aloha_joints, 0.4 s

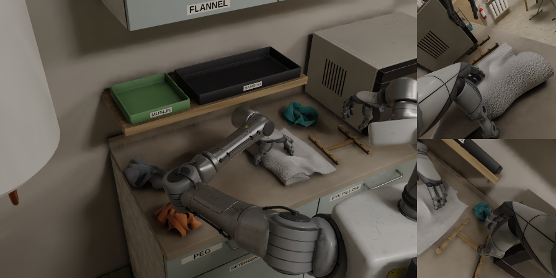R joints 60 74 -57 125 51 -58 56, 656 -241 144, 16 6 -99, 93 32 17, 49, tips 13 18 134, 25 83 135, 7 83 135, -11 84 132. L joints 61 39 -54 96 83 -61 -17, 672 34 13, 1 -4 -100, -23 97 -4, 104, tips 8 18 128, 25 -122 129, 6 -121 130, -11 -121 128. Torso joints 661. Base. Camera -419 521 996, 78 -18 -61, -23 -97 -1
[1.069, 0.689, -0.950, 1.674, 1.442, -1.056, -0.289, 1.00, 0.008, 0.018, 0.128, 0.025, -0.122, 0.129, 0.006, -0.121, 0.130, -0.011, -0.121, 0.128, 1.043, 1.290, -0.992, 2.180, 0.895, -1.016, 0.970, 0.47, 0.013, 0.018, 0.134, 0.025, 0.083, 0.135, 0.007, 0.083, 0.135, -0.011, 0.084, 0.132, 0.661, 0.000, 0.000, 0.000]

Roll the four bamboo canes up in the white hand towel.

[1.073, 0.694, -0.945, 1.677, 1.448, -1.062, -0.288, 1.00, 0.008, 0.013, 0.131, 0.025, -0.113, 0.134, 0.006, -0.113, 0.135, -0.011, -0.112, 0.131, 1.044, 1.290, -0.993, 2.180, 0.895, -1.017, 0.970, 0.48, 0.014, 0.019, 0.134, 0.025, 0.084, 0.135, 0.007, 0.084, 0.135, -0.011, 0.085, 0.132, 0.661, 0.000, 0.000, 0.000]
